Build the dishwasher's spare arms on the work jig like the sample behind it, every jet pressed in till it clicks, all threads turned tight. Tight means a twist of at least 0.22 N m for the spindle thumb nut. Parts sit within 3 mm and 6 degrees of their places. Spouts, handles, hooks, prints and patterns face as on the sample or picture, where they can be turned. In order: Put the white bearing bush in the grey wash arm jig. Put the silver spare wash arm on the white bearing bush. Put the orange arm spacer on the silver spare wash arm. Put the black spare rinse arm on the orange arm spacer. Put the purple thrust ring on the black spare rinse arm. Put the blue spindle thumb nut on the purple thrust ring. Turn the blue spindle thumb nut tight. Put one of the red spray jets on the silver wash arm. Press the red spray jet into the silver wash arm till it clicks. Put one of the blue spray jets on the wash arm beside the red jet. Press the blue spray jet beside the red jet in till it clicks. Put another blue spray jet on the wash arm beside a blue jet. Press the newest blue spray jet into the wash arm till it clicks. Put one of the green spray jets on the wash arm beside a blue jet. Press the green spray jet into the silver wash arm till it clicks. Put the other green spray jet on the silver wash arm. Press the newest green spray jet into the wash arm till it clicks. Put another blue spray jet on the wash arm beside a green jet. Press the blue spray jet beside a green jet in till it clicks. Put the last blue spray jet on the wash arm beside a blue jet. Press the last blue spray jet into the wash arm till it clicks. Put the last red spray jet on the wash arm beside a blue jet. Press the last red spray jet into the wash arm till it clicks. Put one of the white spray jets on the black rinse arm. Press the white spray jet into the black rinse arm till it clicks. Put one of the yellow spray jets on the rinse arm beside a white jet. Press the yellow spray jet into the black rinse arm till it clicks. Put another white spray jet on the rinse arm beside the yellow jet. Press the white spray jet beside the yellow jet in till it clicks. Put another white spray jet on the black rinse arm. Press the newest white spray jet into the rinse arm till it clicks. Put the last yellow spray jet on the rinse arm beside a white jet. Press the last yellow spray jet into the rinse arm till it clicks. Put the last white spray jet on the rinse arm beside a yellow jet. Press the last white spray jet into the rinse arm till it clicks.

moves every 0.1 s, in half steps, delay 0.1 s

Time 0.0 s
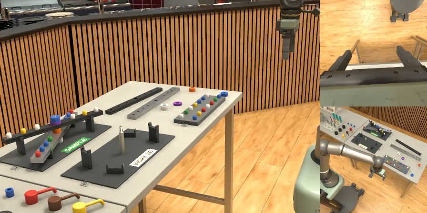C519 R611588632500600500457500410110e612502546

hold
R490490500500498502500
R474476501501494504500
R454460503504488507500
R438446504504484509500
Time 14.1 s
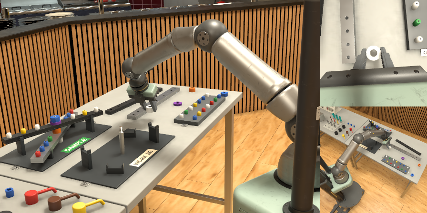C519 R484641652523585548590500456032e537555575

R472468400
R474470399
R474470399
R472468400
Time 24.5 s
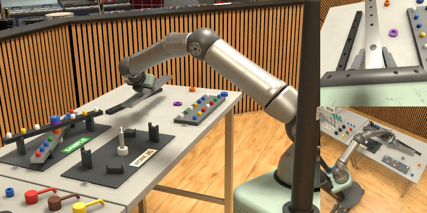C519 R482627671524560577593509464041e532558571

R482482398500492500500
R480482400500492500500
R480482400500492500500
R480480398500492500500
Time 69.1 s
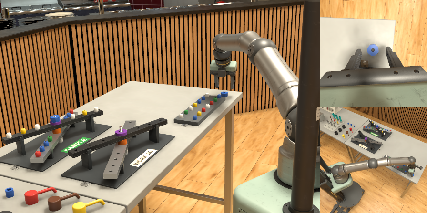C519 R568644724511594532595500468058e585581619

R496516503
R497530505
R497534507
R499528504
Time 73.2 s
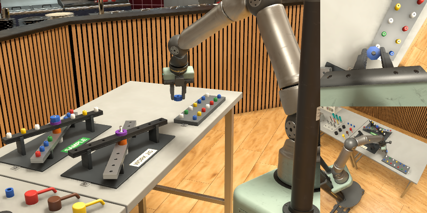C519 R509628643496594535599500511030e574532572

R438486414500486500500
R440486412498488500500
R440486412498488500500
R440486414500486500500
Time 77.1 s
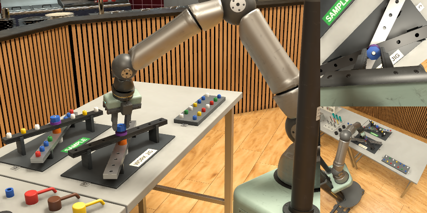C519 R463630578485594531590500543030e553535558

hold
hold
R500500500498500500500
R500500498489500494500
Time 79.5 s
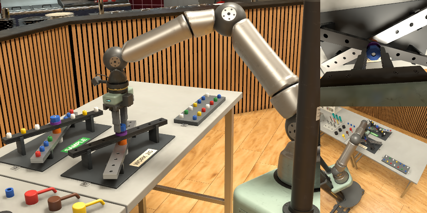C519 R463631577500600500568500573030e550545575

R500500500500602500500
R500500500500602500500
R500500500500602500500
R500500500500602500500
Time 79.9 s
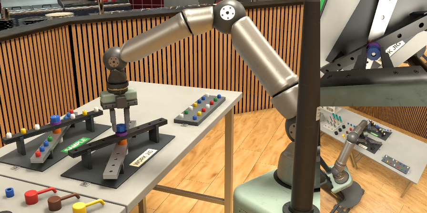C519 R463631577500600500599500513030e548542569

R500500500500602500500
R500500500500602500500
R500500500500602500500
R500500500500602500500
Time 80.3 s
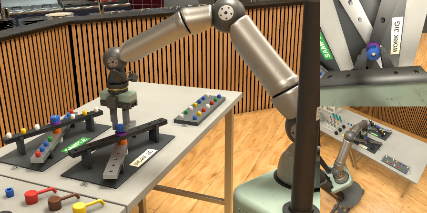C519 R463631577500600500579500439030e547540563

R500500500500602500500
R500500500500600500500
R500500500500602500500
R500500500500602500500
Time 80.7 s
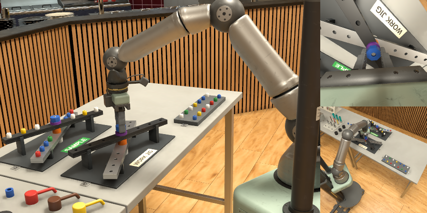C519 R463631577500600500512500401030e545539558

R500498500502602500500
R500498500502602500500
R500498500500602500500
R500498500500602500500
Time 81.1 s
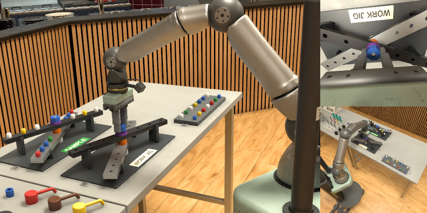C519 R463631577500600500431500427030e544539553

R500498500502600500500
R500498500500602500500
R500498500500602500500
R500498500502602500500
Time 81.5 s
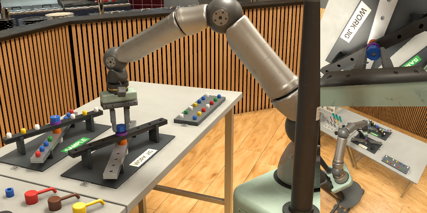C519 R463631577500600500401500487030e542539548

R500498500500602500500
R500498500500602500500
R500498500500602500500
R500498500500602500500
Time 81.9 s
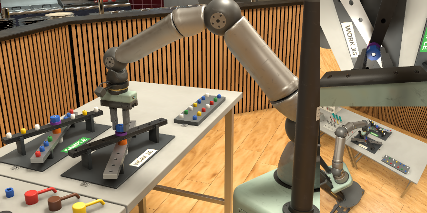C519 R463632577500600500428500569030e540539543

R500498500500602500500
R500498500500600500500
R500498500500600500500
R500498500500602500500
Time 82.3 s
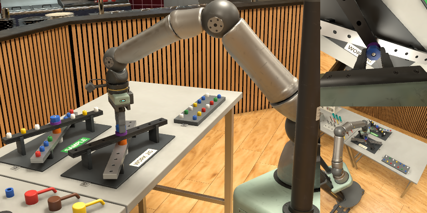C519 R463632577500600500487500599030e538540538

R500498500500596500500
R500498500500558500500
R500498500500520500513
hold
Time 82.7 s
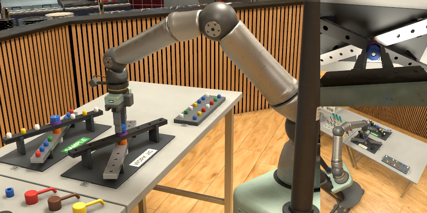C519 R463632577500600500533500594036e537541534

hold
R500500500
R500500500500492500500
R500500500500456500500
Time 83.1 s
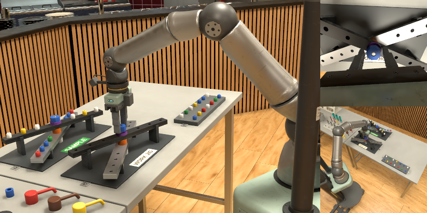C519 R463631577500600500531500595043e537541535

R500500500500416500500
R500500500500400500500
R500500500500400500500
R500500500500400500500
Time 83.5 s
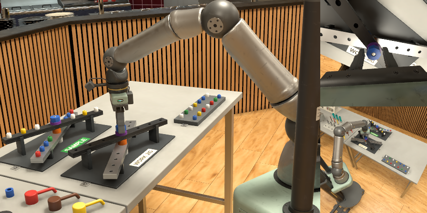C519 R463631577500600500462500593043e539540539

R500500500500398500500
R500500500500398500500
R500500500500398500500
R500500500500398500500
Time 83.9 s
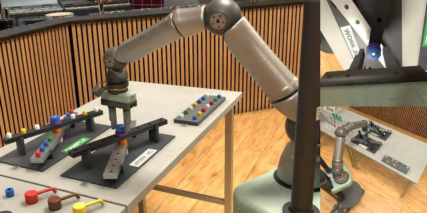C519 R463631577500600500408500538043e541539544

R500500500500398498500
R500500500500398498500
R500500500500400500500
R500500500500400500500
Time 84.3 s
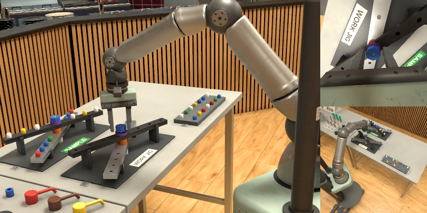C519 R463631577500600500412500453043e542539549

R500500500500398500500
R500500500500398500500
R500500500500406500500
R500500500500442500500
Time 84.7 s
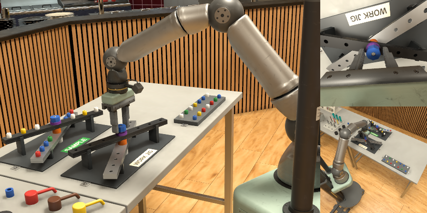C519 R463631577500600500460500408043e544539554

hold
R500500500500498500500
hold
R500500500500494500500
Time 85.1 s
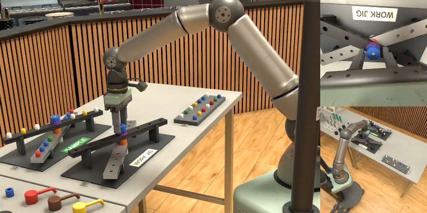C519 R463631577500600500468500405043e544539555

R502500500500458500500
R500500500500418500500
R500500500500400500500
R500500500500398500500
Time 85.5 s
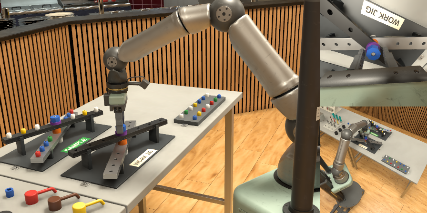C519 R463631577500600500520500402043e546539558

R500500500500398498500
R500500500500400498500
R500500502500400500500
R500500502500398502500
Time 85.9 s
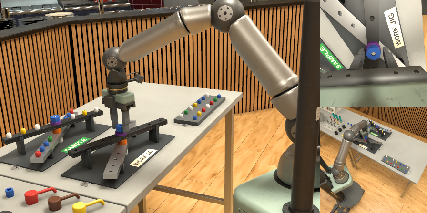C519 R463631577500600500583500444043e547541564

R500500500500398500500
R500500498500398500500
R500500500500398500500
R500500500500398500500
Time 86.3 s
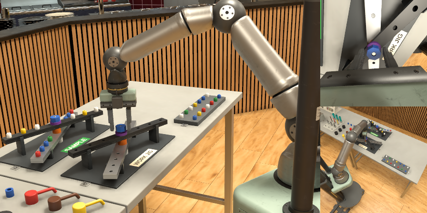C519 R463631577500600500598500520043e548542569

R500500500500400500500
R500502500500400500500
R500500500500398500500
R500500500500406500500
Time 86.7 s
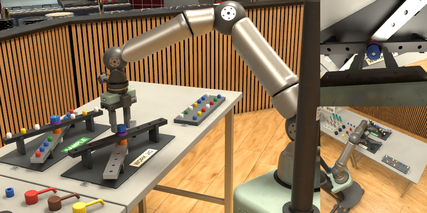C519 R463631577500600500548500588043e550545576

R500500500500442500500
hold
hold
R500500500500500500460
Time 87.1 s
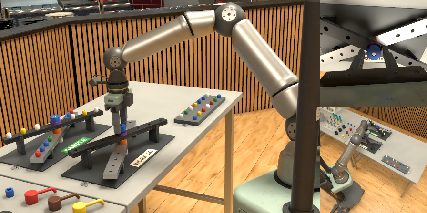C519 R463631577500600500532500595043e550546578

R500500500500500500460
R500500500500500500468
hold
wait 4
R500500500500544500500
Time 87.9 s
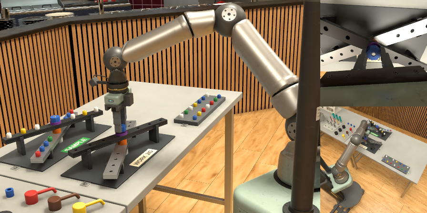C519 R463631577500600500537500593030e550546578

R500500500500588500500
R500500500500602500500
R500500500500602500500
R500500500500600500500
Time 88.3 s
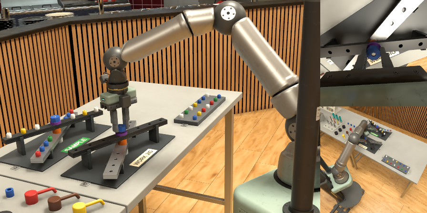C519 R463631577500600500587500549030e549543572

R500500500500602500500
R500500500500602500500
R500500500500602500500
R500500500500602500500
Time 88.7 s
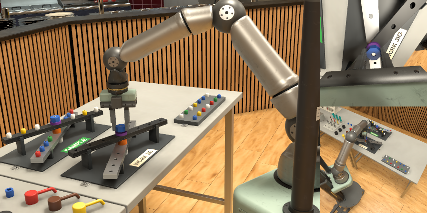C519 R463631577500600500596500473030e547541566

R500500500500602500500
R500500500500602500500
R500500500500602500500
R500500500500600500500
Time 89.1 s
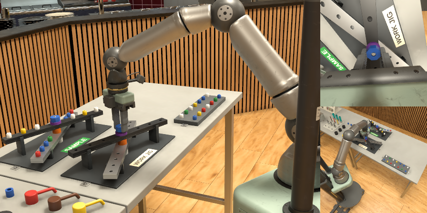C519 R463631577500600500549500413030e546540560

R500500500500602500500
R500498500500602500500
R500498500500602500500
R500498500502602500500
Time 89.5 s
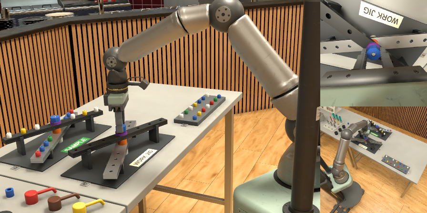C519 R463631577500600500473500404030e544539555

R500498500502602500500
R500498500500602500500
R500498500500600500500
R500498500502600500500
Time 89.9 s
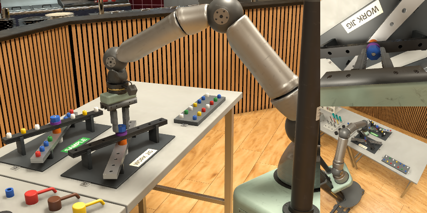C519 R463631577500600500409500459030e543539550

R500498500502602500500
R500498500500602500500
R500498500500602500500
R500498500502602500500
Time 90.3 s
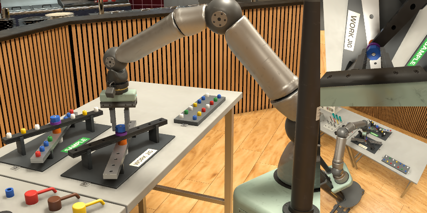C519 R463632577500600500407500536030e541539545

R500498500500602500500
R500498500500602500500
R500498500500602500500
R500498500500602500500
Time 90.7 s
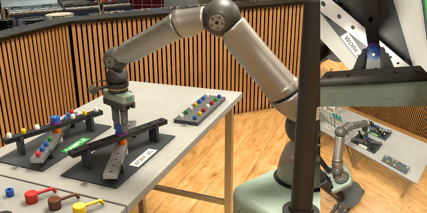C519 R463632577500600500451500587030e539539540

R500498500500602500500
R500498500500602500500
R500498500500594500500
R500498500500558500500
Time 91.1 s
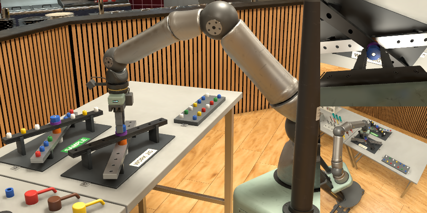C519 R463632577500600500524500597030e537541535

R500498500500518500513
R500498500500502500500
hold
hold
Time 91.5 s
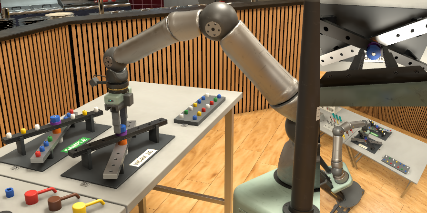C519 R463631577500600500533500595043e537541535

R500500500500492500500
R500500500500456500500
R500500500500418500500
R500500500500402500500
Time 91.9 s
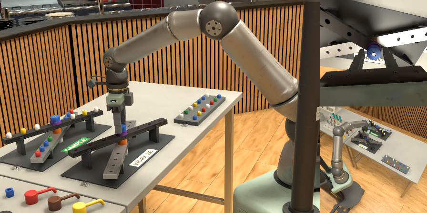C519 R463631577500600500490500600043e538540537

R500500500500398500500
R502500500500398498500
R502500500500398498500
R500500500500398500500
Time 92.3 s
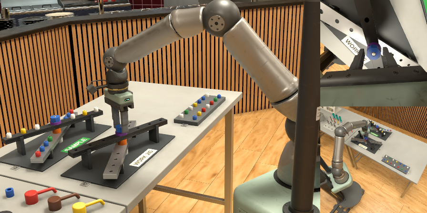C519 R463631577500600500423500563043e540539542

R500500500500398500500
R500500500500400500500
R498500500500400500500
R500500500500398500500
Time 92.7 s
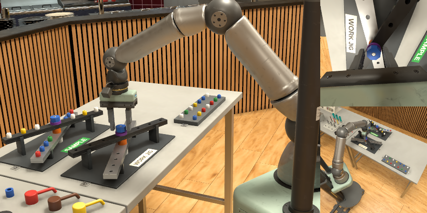C519 R463631577500600501400500490043e542539547

R500500500500398500500
R500500500500398500500
R500500500500398498500
R500500500500398498500
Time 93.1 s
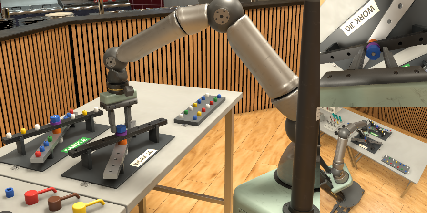C519 R463631577500600501429500429043e543539552

R500500500500398500500
R500500500500398500500
R500500500500400500500
R500500500500400500500
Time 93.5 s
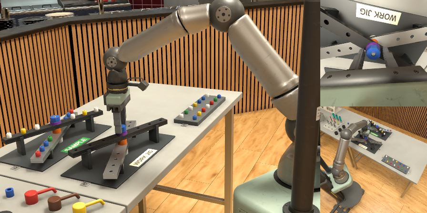C519 R463631577500600500509501400043e545539557

R500500500500398498500
R500500500500398498500
R500500500500398500500
R500500500500398500500
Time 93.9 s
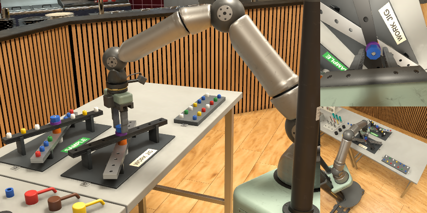C519 R463631577500600500571500429043e547540562

R500500500500400500500
R500500502500400500500
R500500500500398500500
R500502500500398500500
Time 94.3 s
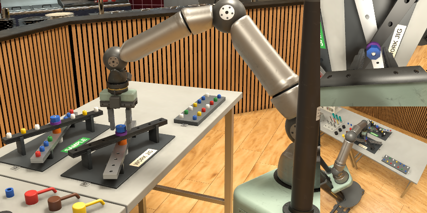C519 R463631577500600500600500500043e548542568

R500500500500398500500
R500500500500398500500
R500500500500400500500
R500500500500400498500
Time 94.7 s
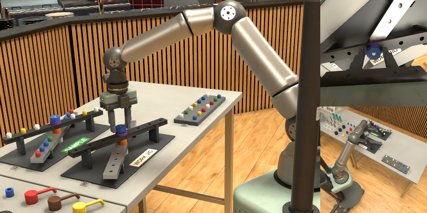C519 R463631577500600500564500577043e550544574

R500500500500406498500
R500500500500442500500
R502500500500480500500
hold
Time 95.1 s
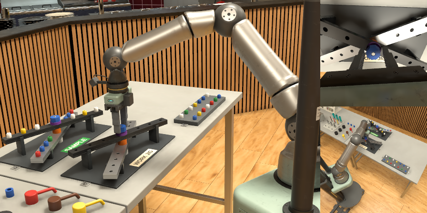C519 R463631577500600500532499595043e550547578

R500500500500500500460
R500500500500502500460
R500500500500502500462
hold
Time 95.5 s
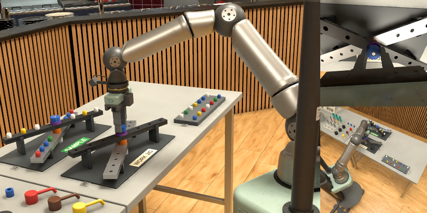C519 R463631577500600500533499595030e550547578

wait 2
R500500500500544500500
R500500500500586500500
R500500500500600500500
R500500500500602502500
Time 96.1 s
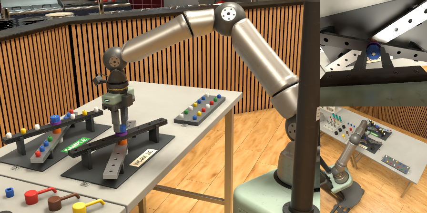C519 R463631577500600500575500566030e549544573

R500500500500602502500
R500500500500602500500
R500500500500602500500
R500500500500602500500
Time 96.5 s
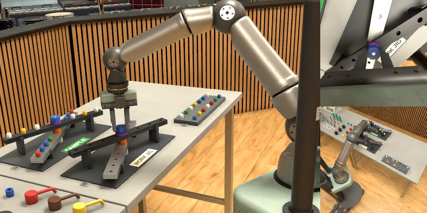C519 R463631577500600500600500493030e548542567

R500500500500602500500
R500500500500602500500
R500500500500602500500
R500500500502600500500
